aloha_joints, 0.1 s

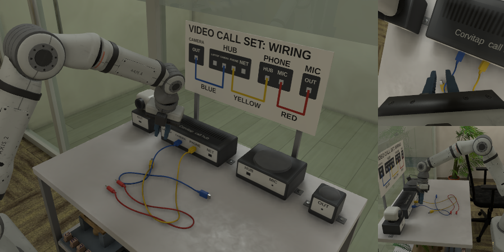R joints 6 26 93 19 59 -44, 629 -1 87, 8 27 -96, 48 -85 -20, 21. Torso joints 336. Base. Camera -12 -707 668, 64 58 -50, 68 -73 1
[0.111, 0.461, 1.616, 0.328, 1.033, -0.767, 0.19, 0.336, 0.000, 0.000, 0.000]

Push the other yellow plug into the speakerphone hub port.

[0.127, 0.504, 1.600, 0.397, 1.210, -1.056, 0.19, 0.336, 0.000, 0.000, 0.000]
